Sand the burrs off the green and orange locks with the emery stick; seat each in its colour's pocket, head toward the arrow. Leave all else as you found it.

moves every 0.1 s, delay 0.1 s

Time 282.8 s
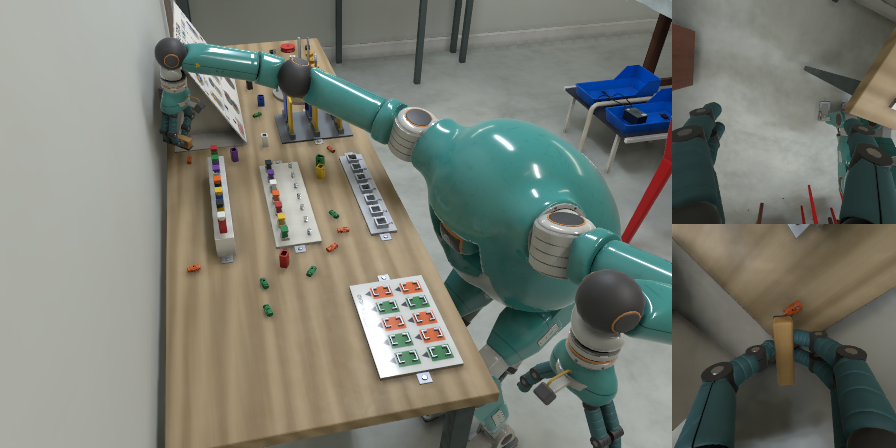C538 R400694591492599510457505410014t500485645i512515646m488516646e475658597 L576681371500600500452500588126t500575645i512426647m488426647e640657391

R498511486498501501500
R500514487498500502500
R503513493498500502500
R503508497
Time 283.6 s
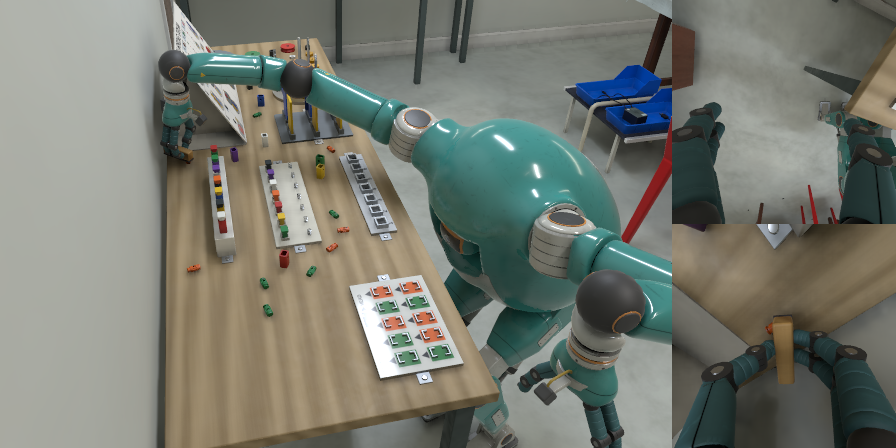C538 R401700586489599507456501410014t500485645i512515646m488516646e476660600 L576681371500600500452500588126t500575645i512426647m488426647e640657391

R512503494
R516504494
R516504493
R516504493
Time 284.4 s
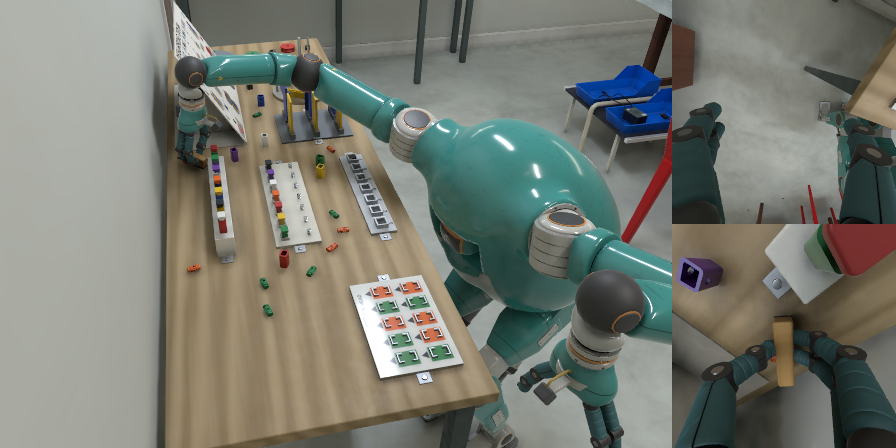C538 R411702581489599507456502410014t500485645i512515646m488515646e482659609 L576681371500600500452500588126t500575645i512426647m488426647e640657391

hold
hold
R500489502
R501476504
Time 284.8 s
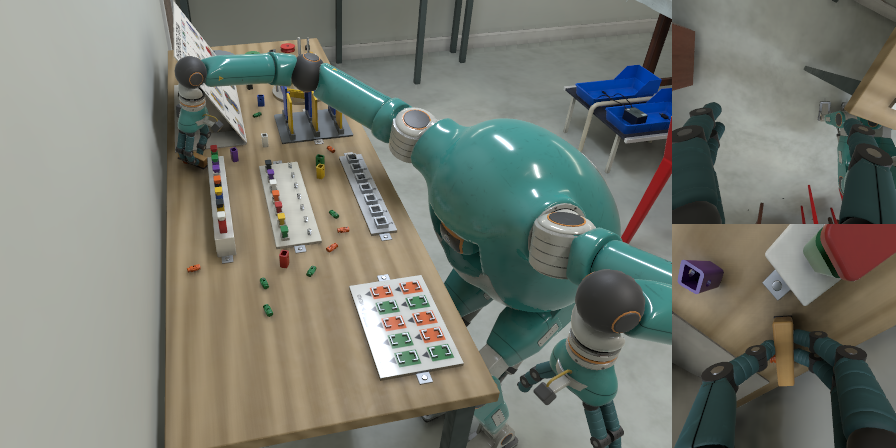C538 R411702581490599507456502410014t500485645i512515646m488515646e482659609 L576681371500600500452500588126t500575645i512426647m488426647e640657391

R504464507
R507459510
R508463511
R507472510
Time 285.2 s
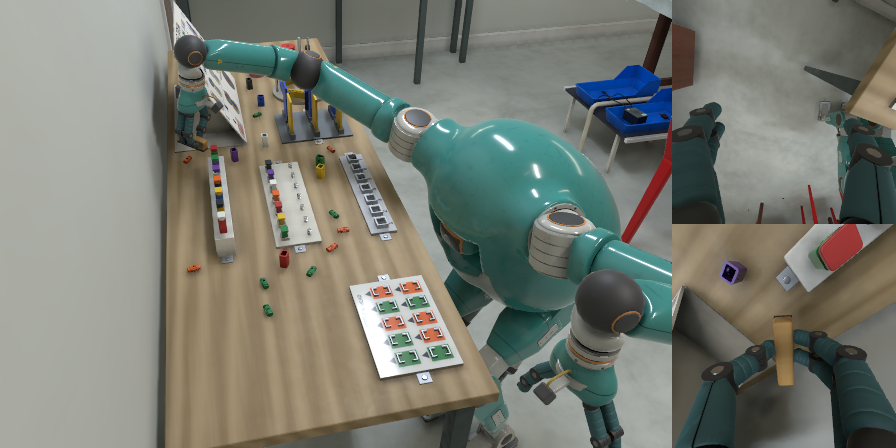C538 R412688584490599507456502410014t500485645i512515646m488515646e482657607 L576681371500600500452500588126t500575645i512426647m488426647e640657391

R504485506
R501495502
hold
R500500500
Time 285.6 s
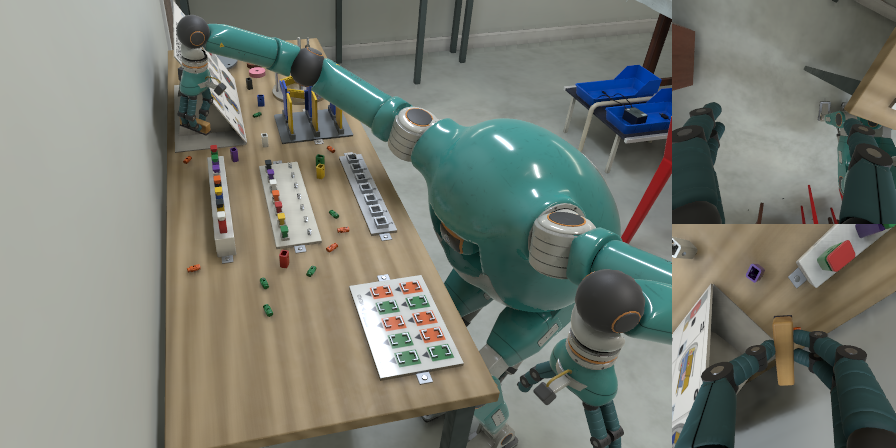C538 R414681587490599507456502410014t500485645i512515646m488515646e482655607 L576681371500600500452500588126t500575645i512426647m488426647e640657391

R503500500
R516499500
R532497501
R549496504499502500500
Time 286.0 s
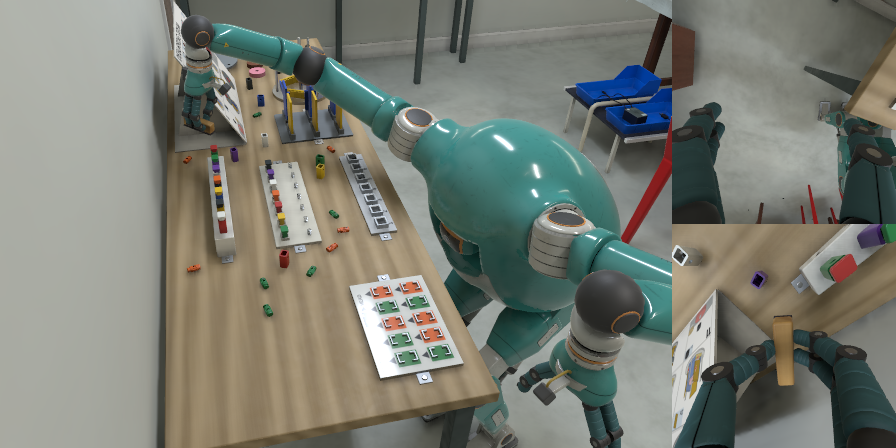C538 R421680587490599507456502410014t500485645i512515646m488515646e486655612 L576681371500600500452500588126t500575645i512426647m488426647e640657391

R559497509499506500500
R559500520499515500500
R552504532498523500500
R533508547498527500500e547493525
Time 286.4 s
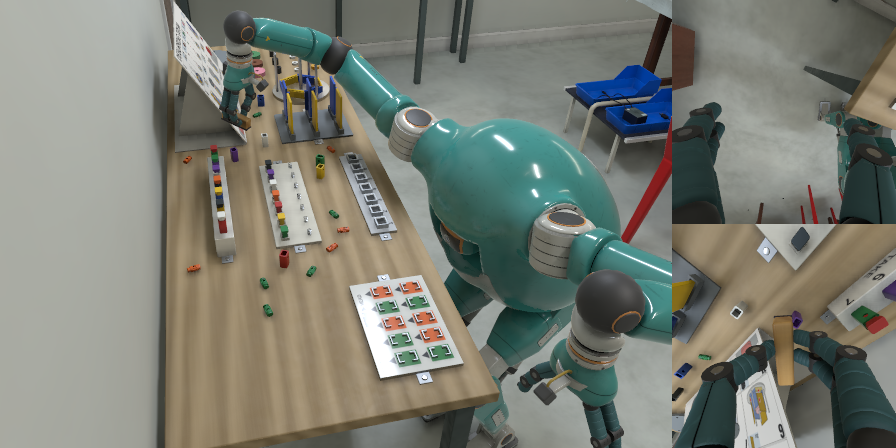C538 R443680593490599508443501418014t500485645i512515646m488515646e500655624 L576681371500600500452500588126t500575645i512426647m488426647e640657391

R514510558499527499500e543486516
R500510563499521499500e534478506
R493509564499513500500e521483501
R489508564500506500500e508494500
